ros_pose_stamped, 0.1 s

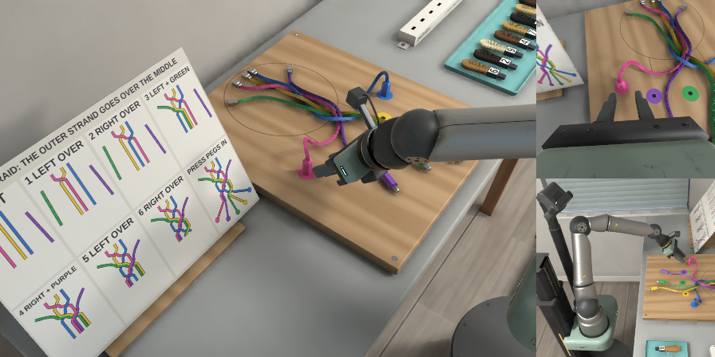R 507 287 44, 66 -7 -75, -13 -99 -2, 34. Camera 184 870 751, 41 -52 -75, -79 -61 0
pose: {position: {x: 0.5068, y: 0.2868, z: 0.0437}, orientation: {x: 0.933, y: -0.063, z: 0.354, w: 0.012}}
gripper: {position: 0.0336}

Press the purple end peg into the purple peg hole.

pose: {position: {x: 0.4941, y: 0.2777, z: 0.0501}, orientation: {x: 0.962, y: -0.092, z: 0.258, w: 0.000}}
